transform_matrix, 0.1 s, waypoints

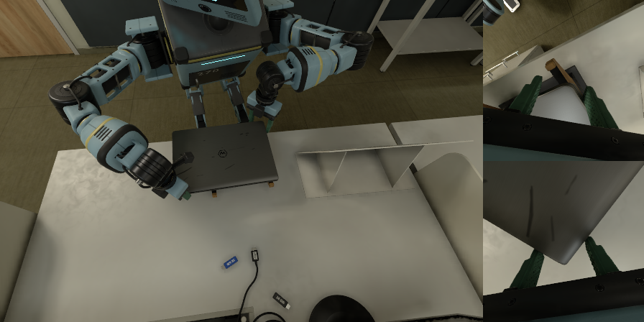R 588 -279 103, -9 10 -99, 80 60 -1, 63. L 427 63 102, 8 -9 -99, 79 61 0, 63. Base. Camera 892 -188 774, -44 18 -88, 33 94 2
right matrix: -0.592 0.801 -0.088 0.588 0.796 0.598 0.096 -0.279 0.129 -0.013 -0.992 0.103; gripper: 0.063
left matrix: -0.606 0.791 0.079 0.427 0.785 0.612 -0.095 0.063 -0.123 0.005 -0.992 0.102; gripper: 0.063
base: 0.000 0.000 0.000

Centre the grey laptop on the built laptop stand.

right matrix: -0.608 0.787 -0.108 0.583 0.775 0.617 0.136 -0.265 0.174 -0.001 -0.985 0.109; gripper: 0.060
left matrix: -0.608 0.787 0.109 0.432 0.775 0.617 -0.134 0.053 -0.172 0.003 -0.985 0.109; gripper: 0.060
base: 0.002 0.021 0.000
